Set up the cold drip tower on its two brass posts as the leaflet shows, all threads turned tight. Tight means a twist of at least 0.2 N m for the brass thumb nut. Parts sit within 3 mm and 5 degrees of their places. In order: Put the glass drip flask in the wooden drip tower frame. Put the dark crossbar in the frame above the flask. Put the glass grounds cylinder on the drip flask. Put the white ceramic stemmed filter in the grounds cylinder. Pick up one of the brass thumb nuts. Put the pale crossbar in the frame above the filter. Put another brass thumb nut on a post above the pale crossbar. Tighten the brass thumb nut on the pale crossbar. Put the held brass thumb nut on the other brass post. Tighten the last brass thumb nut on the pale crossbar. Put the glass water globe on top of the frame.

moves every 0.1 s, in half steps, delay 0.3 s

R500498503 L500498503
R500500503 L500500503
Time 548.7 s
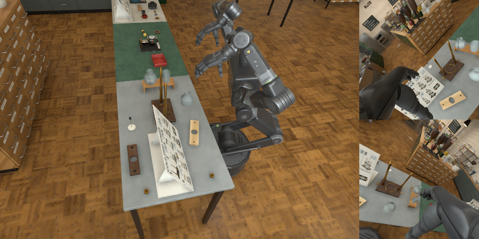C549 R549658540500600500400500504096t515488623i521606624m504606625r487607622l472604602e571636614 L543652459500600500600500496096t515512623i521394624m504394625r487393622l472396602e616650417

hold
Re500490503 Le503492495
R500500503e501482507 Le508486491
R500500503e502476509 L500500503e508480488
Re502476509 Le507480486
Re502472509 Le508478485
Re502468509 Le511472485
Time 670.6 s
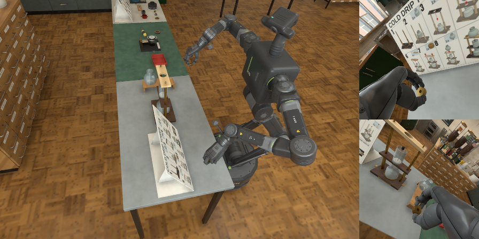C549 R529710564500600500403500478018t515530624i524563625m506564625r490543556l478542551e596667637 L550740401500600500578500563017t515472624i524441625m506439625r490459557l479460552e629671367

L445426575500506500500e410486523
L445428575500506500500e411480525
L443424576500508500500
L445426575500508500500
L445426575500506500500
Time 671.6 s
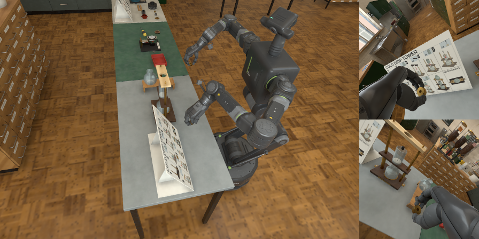C549 R529710564500600500403500478018t516530624i523563625m506564625r490543556l478542551e596668637 L524707436500600499585500553017t515472624i524441625m506439625r490457556l478459551e588661382

L443434576500506500500
L445434577500508500500
L443436579501508502500
L443436579501508502500e454462582
L442440580501508502500e458458590
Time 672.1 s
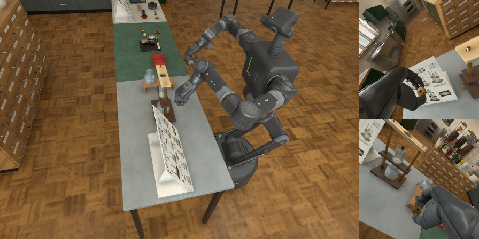C549 R529710564500600500403500478018t515530624i523563625m506564625r490543556l478542551e596667637 L509689457501600500588500547017t515472624i524441625m506439625r490457556l478459551e573652399

L441448583501508502500
L440458584501508502500
L442482580500508503500
L448510569500508503500
L467534545t502488497m499507497l500499500
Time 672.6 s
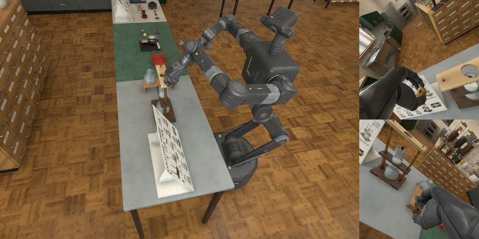C549 R529710565500600500403500478018t515530624i523563625m506564625r490543556l478542551e596667637 L495677477501600500591499542017t515472624i524441625m506439625r490457556l478459551e563644421

L485540520
L498526501
L502510496500502500500
hold
hold
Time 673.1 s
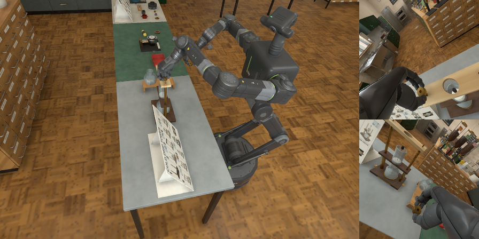C549 R529710564500600500403500478018t515530624i523563625m506564625r490543556l478542551e596667637 L488683486500600500592500539017t516473624i524441625m506439625r490457556l478458551e559648432

hold
hold
hold
L505496496t500488497
L506496495
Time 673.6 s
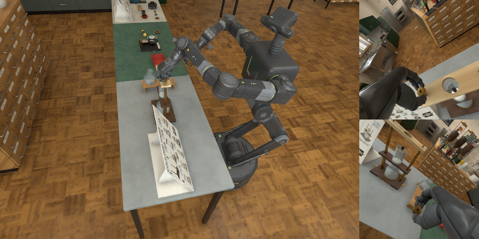C549 R529710565500600500403500478018t515530624i523563625m506564625r490543556l478542551e596667637 L488683485500600500592500538017t516473624i524441625m506439625r490457556l478458551e558648432

hold
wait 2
L503500500
L504504499
L506508501
L504510499
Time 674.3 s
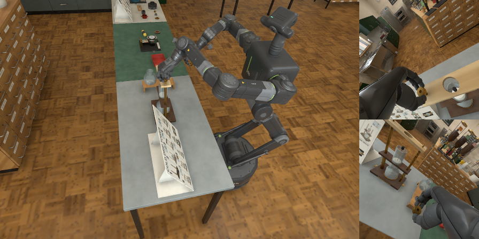C549 R529710564500600500403500478018t515530624i523563625m506564625r490543556l478542551e596667637 L489683485500600500592500538017t516473624i524441625m506439625r490457556l478458551e559648431

L504510499501500502500
L503510497
L503510497
L502510499
hold
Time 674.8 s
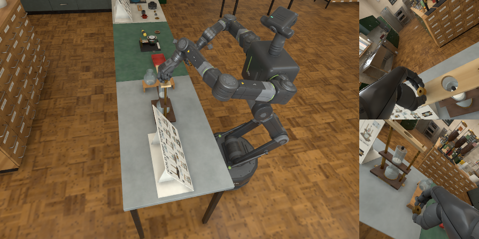C549 R529710564500600500403500478018t515530624i523563625m506564625r490543556l478542551e596667637 L489686485500600500592500538017t516473624i524441625m506439625r490457556l478458551e558649430

L503498497
hold
hold
Lt499488497
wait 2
L502498499500526500500
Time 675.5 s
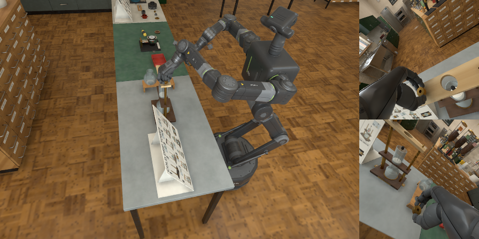C549 R529710565500600500403500478018t515530624i523563625m506564625r490543556l478542551e596667637 L489687485500600500592500538017t515472624i524441625m506439625r490457556l478458551e558650430

L503498500500552500500
L503498500500568500500
L502498499500568500500
L503498500500570500500
L503498500501570502500e509520467
L503498500503570500500
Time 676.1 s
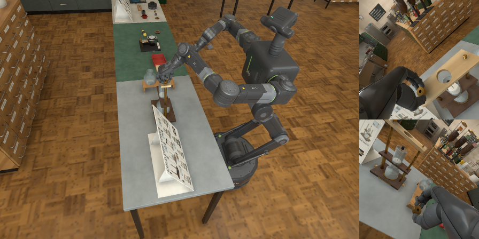C549 R529710564500600500403500477018t515530624i523563625m506564625r490543556l478542551e596667637 L489687486500600499600499495017t515473624i524441625m506439625r490457556l478458551e560653423

L503498497503570500500
L503498497500568500500
L504498499500568500500
L503498500500570500500
L504498499501566502500
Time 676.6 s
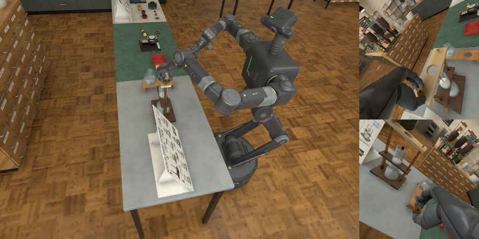C549 R529710564500600500403500478018t515530624i523563625m506564625r490543556l478542551e596667637 L489687486500600500584500446017t515472624i524441625m506439625r490457556l478458551e561658417

L502498499501546502500
L502498499
hold
Rt502510498i500495499
hold
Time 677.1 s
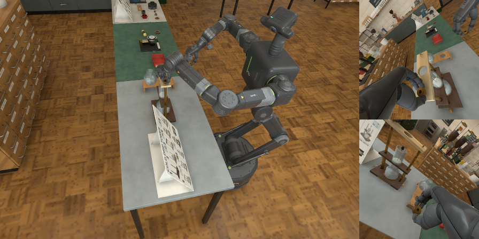C549 R529710564500600500403500478018t515530624i523563625m506564625r490543556l478542551e596667637 L490687486500600500554500416017t515473624i524442625m506440625r490457556l478458551e560662420

Lt500494499i499502500m500503499
Lt500499500i500500501m500501500
Lt500501500i500499500m500499500
Lt500501500i500498500m500498500
Lt500502499i500498499m500497499
Lt500502500i500497500m500497500
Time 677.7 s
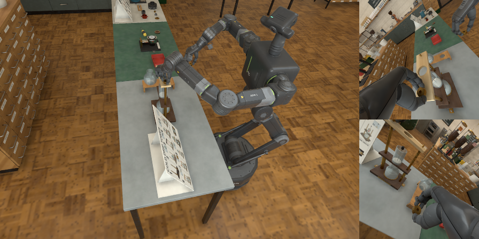C549 R529710564500600500403500478018t515530625i524563625m506564625r490543556l478542551e596667637 L489687486500600500554500416020t515475625i524441626m506439625r490457556l478458551e560662420

Lt500504500i500492500m500494500r500501504l501502502
Lt500502500l500501503
Lt500499500i500495500m501496500r501503504l501502505
Lr500501505l500500504
L497498484500498500500t500498500r500501505l501500502e503496495
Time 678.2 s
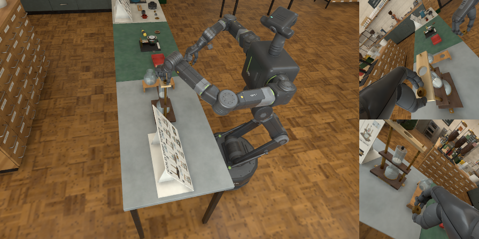C549 R529710564500600500403500478018t515530625i524563625m506564625r490543556l478542551e596667637 L489687486500600500554500416031t515478624i524432625m506432625r490458559l478459553e560662420

L487502459500496500500r500500504l500500502e504496489
L503502466500494500500e511500475
L546502506500492500500l500500502e515504464
L561500545498492501500r500500501e507502481
L530498558500492500500i499506499l501500501e494494515
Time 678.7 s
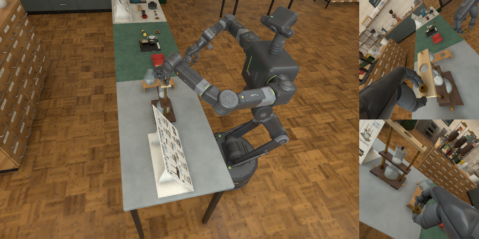C549 R529710565500600500403500478018t515530625i524563625m506564625r490543556l478542551e596667637 L488688481500600500556500417032t515476624i525428626m507431625r490460565l478460558e561662418

L479498531500492500500m500505499
L433498483500492500500l501501501
L437500443500492500500i500499500
L478498433501492502500
L531500466501492502500t496494499
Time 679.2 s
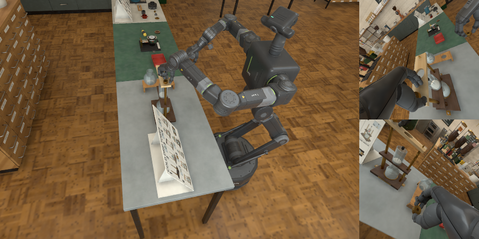C549 R529710565500600499403500478018t515530625i524563625m506564625r490543556l478542551e596667637 L487688487500600500562499422035t520481625i523431625m506431625r490460566l479461560e560661421

L572498521500492500500t499498500
L567496559500494500500e505492488
L528498568499494498500i501507499
L476496530500494500500
L434496474500492500500i500501500
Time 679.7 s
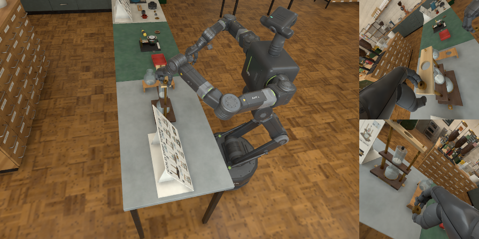C549 R529710564500600500403500477018t515530625i524563625m506564625r490543556l478542551e596667637 L493688485500600500567500426033t515475625i524428626m506426626r490460566l479461560e562661414

L442498434500492500500
L484502428500492500500
L533500467501492502500t495494499
L568498529501492502500
L558496566500492500500t500500499e500488503
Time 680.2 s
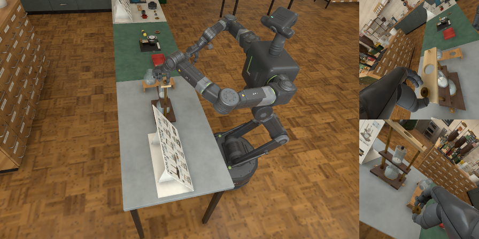C549 R529710564500600500403500478018t515530625i524563625m506564625r490543556l478542551e596668637 L486688480501600500572500431030t515476625i524431625m506431625r490460566l479461560e561660418

L521498571499494498500t501500500
L475496529499494498500
L438498466500492500500
L450500427500492500500
L491502427501492502500
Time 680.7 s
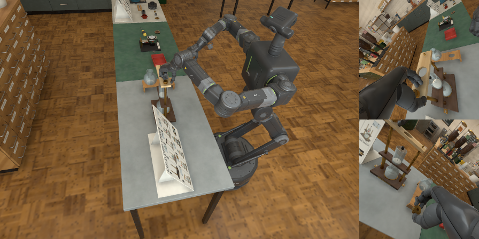C549 R530710565500600499403499478018t515530625i524563625m506564625r490543556l478542551e596667637 L490687490500600500576500435030t515476624i524431625m506431625r490460566l479461560e561659418

L535500471501492502500t494494499
L565498534500492500500t498498499
L553496573498492501500e494484515
L514496577499494498500t501500500
L471496524500494500500
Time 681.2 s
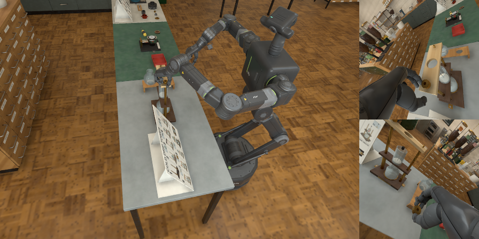C549 R529710564500600500403500477018t515530625i524563625m506564625r490543556l478542551e596667637 L490688481500600500581501441032t514475624i523425626m506431625r490460566l479461560e563660413

L441498458500492500500
L457500421500492500500
L498500426500492500500t496499500
L524500454501494502500t494494499
L527498483t499499500
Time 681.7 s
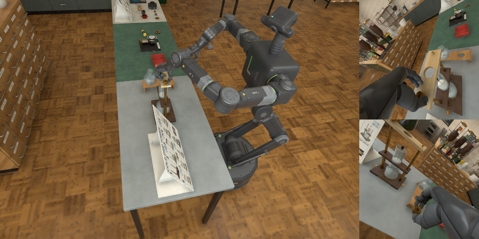C549 R530710565500600499403500478018t515530625i524563625m506564625r490543556l478542551e596667637 L486688484500600499584499446035t520480625i524431625m506431625r490460566l479461560e561658418

hold
hold
hold
L525498539500498500500
L542498575500494500500e487484529
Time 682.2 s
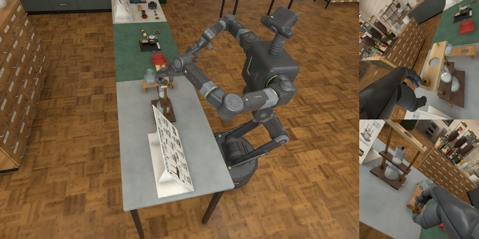C549 R529710565500600499403500478018t515530625i524563625m506564625r490543556l478542551e596667637 L489688479500600500586500448030t515476625i524431625m506431625r490460566l479461560e564659412

L525498583502494499500
L487496550502494499500
L455496483500492500500
L450498430500492500500
L486500418500490500500
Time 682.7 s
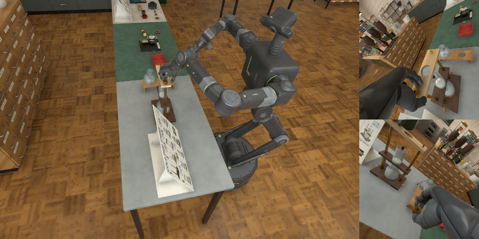C549 R529710565500600500403500478018t515530625i524563625m506564625r490543556l478542551e596667637 L492688491500600500588500452030t515476625i524431625m506430625r490460566l479461560e561657418

L524500444501490502500t494495499
L552500516501492502500
L549498571500494500500t500499500e491484523
L518498584499494498500
L481496552499494498500i500507499
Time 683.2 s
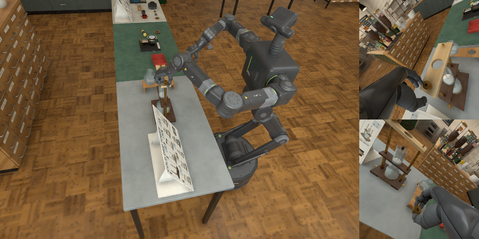C549 R529710564500600500403500477018t515530625i524563625m506564625r490543556l478542551e596667636 L490688480500600501591501459031t515476624i523429625m506431625r490460566l479461560e563658412

L456498479500492500500i500501500
L459498422501492502500
L494500414501492502500
L529500447498492501500t493496499
L549498524500492500500
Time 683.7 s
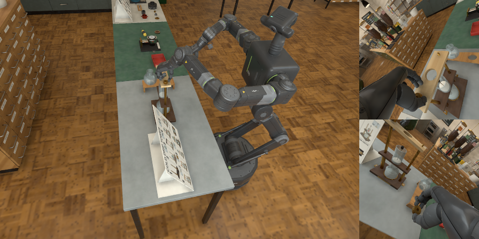C549 R529710565500600499403500478018t515530625i524563625m506564625r490543556l478542551e596667637 L487688483500600500594500465034t519480625i524431625m506431625r490460566l479461560e561656419

L541496578500492500500t500499500e487484534
L508496585500494500500
L476498549499494498500i500506499
L458498475500492500500
L466498419500492500500
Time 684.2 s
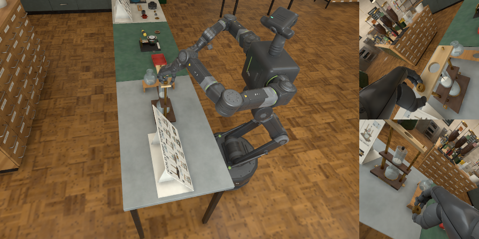C549 R529710565500600500403500478018t515530625i524563625m506564625r490543556l478542551e596667637 L492688491500600500596500471030t515475625i524430625m506430626r490460566l479461560e561655418

L504498414501492502500
L535500448500492500500t493496499
L547500528500492500500i500499500e503490497
L532498582500492500500t500499500e483482545
L499496587500494500500
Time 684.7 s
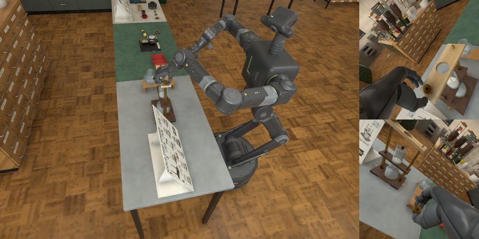C549 R529710564500600500403500477018t515530625i524563625m506564625r490543556l478542551e596667636 L489688479500600500597500477030t515476625i524431625m506431625r490460566l479461560e563656414

L470496546500494500500i501506500
L462496470500492500500i500502500
L475498414500492500500
L512500414500492500500
Rt500510497i498494498m500496499 L538500455500492500500t494496499
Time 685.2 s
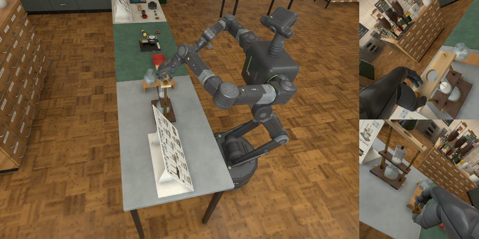C549 R529710565500600499403500478018t515530625i524563625m506564625r490543556l478542551e596667637 L488688490500600500599500484029t515475625i524431626m506431625r490460566l479461560e560654423

L542498535500494500500
L524496584500492500500e481482555
L490496584500492500500
L467498548500494500500
Rt502508498i500495498 L468498511
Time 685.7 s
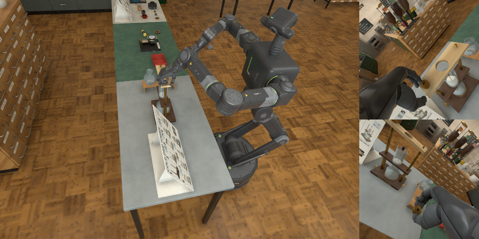C549 R529710564500600500403500477018t514530624i523563625m506564625r490543556l478542551e596667637 L492688485500600500600500491032t515475624i523426626m506429626r490460566l479461560e561654419

Rt502506499i500497499m500497499
hold
Rt501507498
L503498500
hold
